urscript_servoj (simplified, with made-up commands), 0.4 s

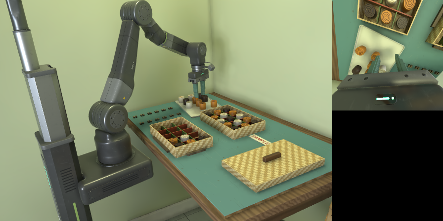R joints -15 37 78 0 65 92, 581 75 119, -1 -1 -100, -97 -24 1, 43. Torso joints 427. Base. Camera -274 -1042 554, 47 81 -34, 84 -53 -10
servoj([-0.2695, 0.6421, 1.3671, -0.0039, 1.1380, 1.5982])
rq_move(155)
set_torso([0.427])
set_base([0.000, 0.000, 0.0000])

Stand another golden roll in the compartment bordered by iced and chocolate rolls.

servoj([-0.3135, 0.7900, 1.2334, -0.0018, 1.1147, 1.5649])
set_base([0.000, 0.000, 0.0001])
